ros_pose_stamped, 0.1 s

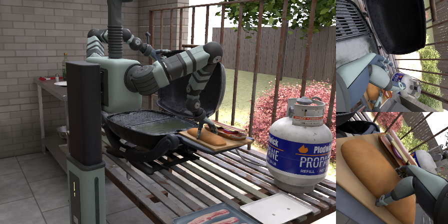R 449 -196 282, 0 0 -100, 99 -11 0, 81, tips 13 -6 104, 17 92 102, 3 93 103, -10 91 101. L 466 116 659, 68 -73 1, -48 -43 77, 39, tips 12 -4 104, 13 -74 105, 6 -37 62, -8 -34 55. Base. Camera -675 -1244 772, 62 75 -24, 77 -64 2
right_pose: {position: {x: 0.4493, y: -0.1958, z: 0.2821}, orientation: {x: 0.744, y: 0.668, z: -0.002, w: 0.001}}
right_gripper: {position: 0.0806}
right_thumb: {thumb_x: 0.0129, thumb_y: -0.0063, thumb_z: 0.1045}
right_index: {index_x: 0.0174, index_y: 0.0924, index_z: 0.1021}
right_middle: {middle_x: 0.0035, middle_y: 0.0929, middle_z: 0.1026}
right_ring: {ring_x: -0.0104, ring_y: 0.0910, ring_z: 0.1013}
left_pose: {position: {x: 0.4657, y: 0.1165, z: 0.6585}, orientation: {x: 0.702, y: 0.018, z: 0.471, w: 0.534}}
left_gripper: {position: 0.0392}
left_thumb: {thumb_x: 0.0124, thumb_y: -0.0037, thumb_z: 0.1045}
left_index: {index_x: 0.0127, index_y: -0.0744, index_z: 0.1051}
left_middle: {middle_x: 0.0055, middle_y: -0.0367, middle_z: 0.0624}
left_ring: {ring_x: -0.0080, ring_y: -0.0338, ring_z: 0.0549}
base: {forward: 0.0000, left: 0.0000, turn_left: 0.000}

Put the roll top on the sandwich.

right_pose: {position: {x: 0.4491, y: -0.1955, z: 0.2874}, orientation: {x: 0.744, y: 0.668, z: -0.001, w: 0.001}}
right_gripper: {position: 0.0706}
right_thumb: {thumb_x: 0.0129, thumb_y: 0.0002, thumb_z: 0.1060}
right_index: {index_x: 0.0174, index_y: 0.0882, index_z: 0.1036}
right_middle: {middle_x: 0.0034, middle_y: 0.0918, middle_z: 0.1029}
right_ring: {ring_x: -0.0104, ring_y: 0.0897, ring_z: 0.1016}
left_pose: {position: {x: 0.4660, y: 0.1165, z: 0.6584}, orientation: {x: 0.702, y: 0.018, z: 0.471, w: 0.534}}
left_thumb: {thumb_x: 0.0121, thumb_y: -0.0035, thumb_z: 0.1049}
left_index: {index_x: 0.0126, index_y: -0.0749, index_z: 0.1047}
left_middle: {middle_x: 0.0055, middle_y: -0.0367, middle_z: 0.0617}
left_ring: {ring_x: -0.0080, ring_y: -0.0338, ring_z: 0.0550}
